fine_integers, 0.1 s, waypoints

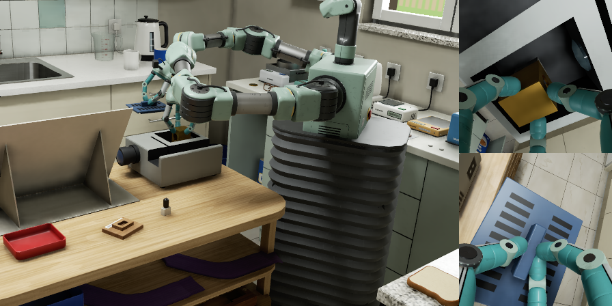R 660 124 171, 35 45 -82, 79 -62 0, 7, tips 0 -18 145, 6 5 144, -6 6 143. L 491 226 126, 0 -2 -100, 50 86 -2, 35, tips 0 22 144, 25 -11 146, -26 -11 146. Base. Camera -274 1824 703, 32 -88 -35, -93 -36 6
66014,12405,17122,-24905,-12070,-7818,665,0,-1766,14510,633,549,14404,-552,570,14293,49089,22555,12648,8210,30313,-280,3508,0,2168,14433,2464,-1110,14572,-2554,-1125,14556,0,0,0

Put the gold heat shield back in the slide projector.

66037,12319,17123,-24902,-12064,-7824,2029,0,1525,12136,-474,-1951,12805,479,-1826,12861,49122,22570,10970,8092,30364,8,2013,0,1995,14371,1281,-903,14169,-1356,-907,14156,14,-4,2
